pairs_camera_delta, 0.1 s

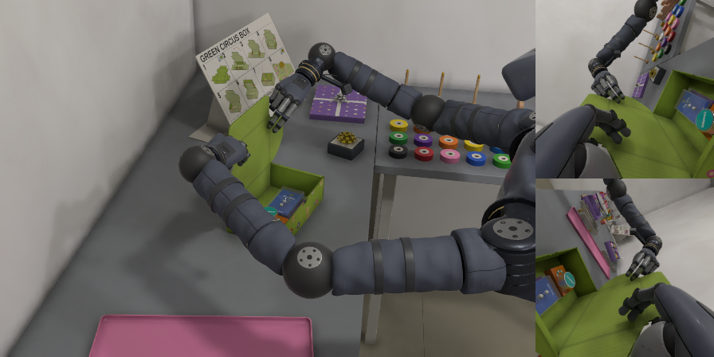R 21 -136 1671, -58 77 25, -17 18 -97, 56, tips 14 11 124, 24 83 126, 7 83 125, -10 40 65, -21 39 59. L -90 -18 1482, -18 35 92, -63 67 -38, 57, tips 14 -10 124, 24 -83 126, 6 -82 125, -10 -40 66, -21 -39 59. Base. Camera 962, 1 -84 -54

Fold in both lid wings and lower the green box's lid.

R: position x=+6 y=+5 z=-7 rotation rx=-2.1 ry=+12.9 rz=+3.0 grip=-23 thumb thumb_x=+1 thumb_y=+17 thumb_z=-2 index index_x=-1 index_y=-7 index_z=-1 middle middle_x=+0 middle_y=-7 middle_z=-1 ring ring_x=+0 ring_y=+0 ring_z=-3 little little_x=+0 little_y=+0 little_z=-3 | L: position x=+10 y=+0 z=+0 rotation rx=-2.4 ry=-8.7 rz=-10.1 grip=-7 thumb thumb_x=+1 thumb_y=+1 thumb_z=+0 index index_x=+0 index_y=+10 index_z=+0 middle middle_x=+0 middle_y=+10 middle_z=+0 ring ring_x=-1 ring_y=+0 ring_z=+0 little little_x=+0 little_y=+0 little_z=+0 | base forward=+0 left=+0 turn_left=+0.0
